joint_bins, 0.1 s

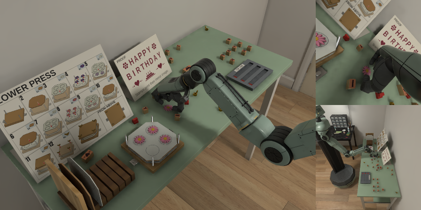R joints -49 27 91 4 -80 -10, 488 521 5, 5 -1 -100, 51 86 2, 26, tips 22 25 129, 22 88 131, 8 52 89, -13 48 79. Torso joints 535. Base. Camera -359 512 823, 72 4 -69, 5 -100 -1

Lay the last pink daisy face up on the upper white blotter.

128 128 128 128 128 128 59 128 128 128 128 128 128 128 128 128 128 128 128 128 128 128 128
